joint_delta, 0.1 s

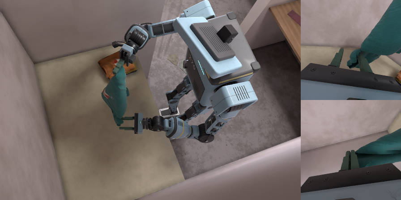R joints 71 16 -33 110 41 -58 -71, 545 -1 573, 70 71 -3, -3 -1 -100, 3. L joints 16 14 -20 108 -1 -25 16, 553 147 211, 95 -29 -9, -29 -96 -1, 45. Torso joints 511. Base. Camera 665 547 1670, -20 -32 -93, -95 29 11

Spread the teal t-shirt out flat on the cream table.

R500500500500500500500502 L469532513547515492506503 B500500500
